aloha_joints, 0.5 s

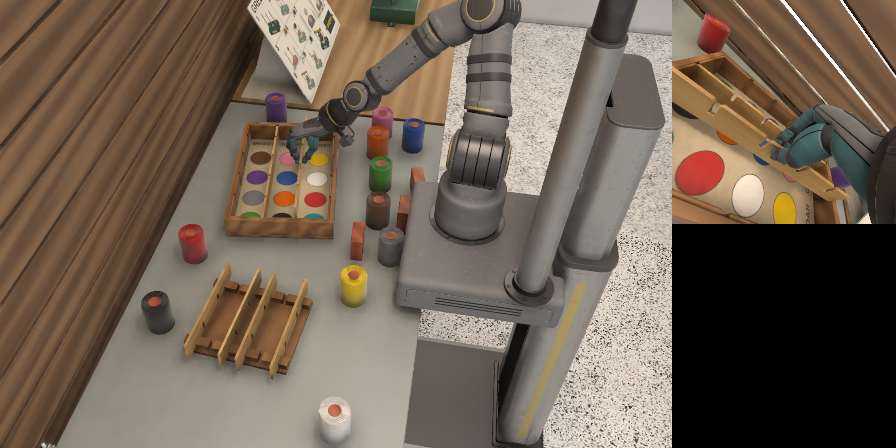R joints 96 35 65 133 -9 -4 -35, 434 -141 883, 15 5 -99, 99 0 15, 1, tips 11 31 104, 17 44 106, 4 46 106. Torso joints 540. Base. Camera 138 1010 1878, 13 -69 -71, -98 -18 0
[1.669, 0.613, 1.136, 2.328, -0.161, -0.067, -0.611, 0.02, 0.011, 0.031, 0.104, 0.017, 0.044, 0.106, 0.004, 0.046, 0.106, 0.540, 0.000, 0.000, 0.000]

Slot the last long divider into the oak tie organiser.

[1.578, 0.642, 1.038, 2.333, -0.169, -0.143, -0.632, 0.01, 0.013, 0.041, 0.103, 0.019, 0.049, 0.105, 0.003, 0.045, 0.103, 0.540, 0.000, 0.000, 0.000]
